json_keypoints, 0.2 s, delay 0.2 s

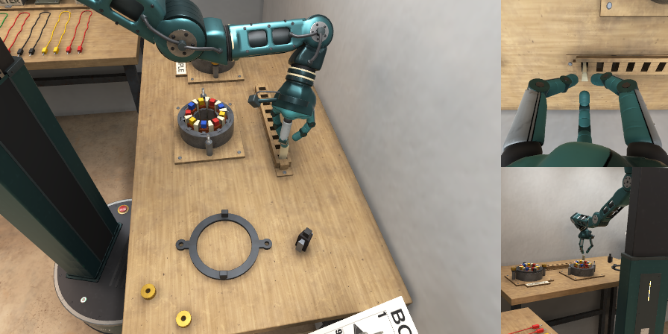R 559 97 105, 0 0 -100, 23 97 0, 25, tips 0 -21 152, 18 10 153, -18 10 152. Base. Camera 510 -456 665, -4 62 -78, 99 13 5
{"arm": {"points": [559.3, 97.1, 225.4, 553.9, 75.4, 105.4, 564.3, 119.3, 105.5], "thumb": [0.0, -20.7, 152.0], "index": [18.0, 10.4, 152.8], "middle": [-18.2, 10.5, 152.0]}, "base": [0.0, 0.0, 0.000]}

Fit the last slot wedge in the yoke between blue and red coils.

{"arm": {"points": [558.4, 98.1, 196.2, 554.4, 80.3, 76.3, 563.2, 114.9, 76.2], "thumb": [0.0, -13.7, 153.0], "index": [13.0, 7.4, 152.8], "middle": [-12.2, 6.5, 153.0]}}
